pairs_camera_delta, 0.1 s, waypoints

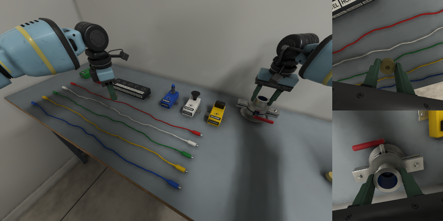R 395 -43 535, 0 73 69, -87 -34 36, 50. L -214 -64 519, 1 72 69, 46 61 -65, 29. Base. Camera 423, 0 -73 -69

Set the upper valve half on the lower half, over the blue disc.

R: position x=+0 y=+3 z=+0 rotation rx=-0.1 ry=+0.1 rz=+0.0 grip=-10 | L: position x=-1 y=+0 z=+0 rotation rx=-0.2 ry=+0.2 rz=+0.2 grip=-11 | base forward=+0 left=-1 turn_left=+0.0
